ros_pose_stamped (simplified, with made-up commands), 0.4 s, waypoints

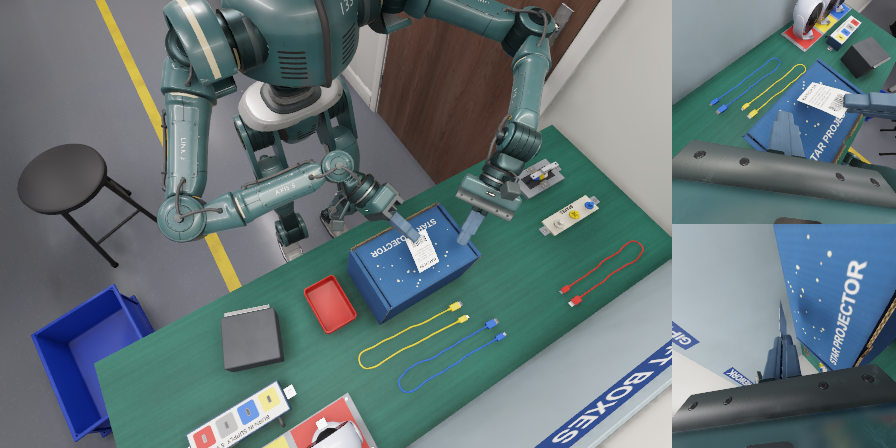R 511 -5 214, 82 39 -41, -45 1 -89, 0. L 569 83 213, 35 -61 -71, -87 -49 0, 0. Base. Camera 692 -306 897, -37 24 -90, 51 86 2
right_pose: {position: {x: 0.5110, y: -0.0048, z: 0.2144}, orientation: {x: -0.662, y: 0.519, z: -0.243, w: 0.483}}
right_gripper: {position: 0.0003}
left_pose: {position: {x: 0.5692, y: 0.0834, z: 0.2134}, orientation: {x: 0.798, y: -0.465, z: 0.332, w: 0.191}}
left_gripper: {position: 0.0000}
base: {forward: 0.0000, left: 0.0000, turn_left: 0.000}

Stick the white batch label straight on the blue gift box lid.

right_pose: {position: {x: 0.5104, y: 0.0053, z: 0.2145}, orientation: {x: -0.663, y: 0.521, z: -0.237, w: 0.483}}
right_gripper: {position: 0.0000}
left_pose: {position: {x: 0.5691, y: 0.0832, z: 0.2135}, orientation: {x: 0.798, y: -0.465, z: 0.332, w: 0.191}}
left_gripper: {position: 0.0004}
base: {forward: -0.0002, left: -0.0002, turn_left: 0.000}
